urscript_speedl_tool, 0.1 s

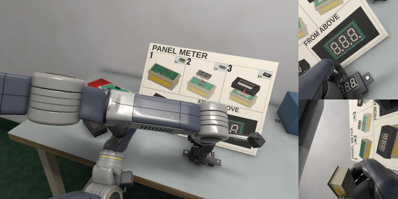R -74 253 415, -43 -74 52, 75 3 66, 35, tips 15 21 124, 21 72 125, 3 72 125, -13 72 121, -28 68 109. L 189 432 399, 1 100 0, -31 0 -95, 11, tips 18 -29 106, 18 -65 108, 6 -45 63, -10 -42 57, -22 -42 51. Base. Camera 442, 3 52 85, 100 -6 0

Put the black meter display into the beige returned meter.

speedl(in_tool([0.000, 0.000, 0.000, 0.00, 0.00, 0.00]), a=5) # right
rq_move(199) # right
set_thumb([0.000, 0.000, 0.000]) # right
set_index([0.000, 0.000, 0.000]) # right
set_middle([0.000, 0.000, 0.000]) # right
set_ring([0.000, 0.000, 0.000]) # right
set_little([0.000, 0.000, 0.000]) # right
speedl(in_tool([0.000, 0.000, 0.000, 0.00, 0.00, 0.00]), a=5) # left
rq_move(255) # left
set_thumb([0.000, 0.000, 0.000]) # left
set_index([0.000, 0.000, 0.000]) # left
set_middle([0.000, 0.000, 0.000]) # left
set_ring([0.000, 0.000, 0.000]) # left
set_little([0.000, 0.000, 0.000]) # left
set_base([0.000, 0.000, 0.00])
